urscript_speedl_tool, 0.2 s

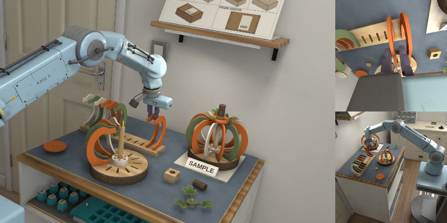R -8 448 1170, 8 99 15, 88 0 -47, 16. Base. Camera 610, 4 34 94, 99 -12 0

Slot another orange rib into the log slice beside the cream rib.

speedl(in_tool([-0.004, 0.001, 0.021, 0.00, 0.00, 0.00]), a=5)
rq_move(198)
set_base([0.000, 0.000, 0.00])
